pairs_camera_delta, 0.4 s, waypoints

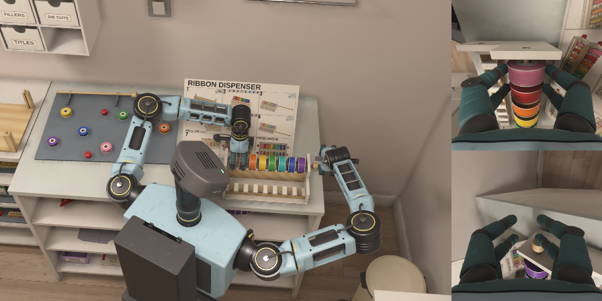R 362 37 1847, 2 6 100, -7 100 -5, 29, tips 19 -23 131, 19 23 131, -19 22 132, -19 -22 131. L 46 33 1854, -2 64 77, 7 -77 64, 54, tips 19 35 131, 19 -35 131, -19 -35 131, -19 34 131. Base. Camera 1544, 2 -63 -77

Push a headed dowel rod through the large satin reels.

R: position x=-1 y=+0 z=+0 rotation rx=+0.0 ry=+0.0 rz=+0.1 grip=+1 thumb thumb_x=+0 thumb_y=+0 thumb_z=+0 index index_x=+0 index_y=+0 index_z=+0 middle middle_x=+0 middle_y=+0 middle_z=-1 ring ring_x=+0 ring_y=+0 ring_z=+0 | L: position x=+0 y=-1 z=-1 grip=-15 thumb thumb_x=+0 thumb_y=-4 thumb_z=-1 index index_x=+0 index_y=+7 index_z=-1 middle middle_x=+0 middle_y=+7 middle_z=-1 ring ring_x=+0 ring_y=-6 ring_z=-1 | base forward=+0 left=+0 turn_left=+0.0
